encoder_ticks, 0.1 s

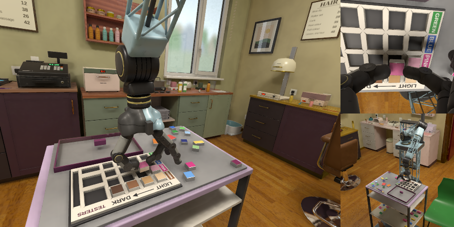R joints -54 54 -38 102 42 43 93, 651 282 51, -2 -8 -100, -13 -99 8, 20, tips 0 -24 158, 30 100 174, 0 20 160, -30 100 174. Torso joints 547. Base. Camera 301 490 329, 73 -62 -28, -62 -78 8
1428,2665,1615,3206,2521,2533,3102,20,0,-24,158,30,100,174,0,20,160,-30,100,174,547,0,0,2048

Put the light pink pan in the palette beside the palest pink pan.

1427,2665,1615,3208,2525,2528,3106,5,0,-21,156,30,100,174,0,15,158,-30,100,173,547,0,0,2048
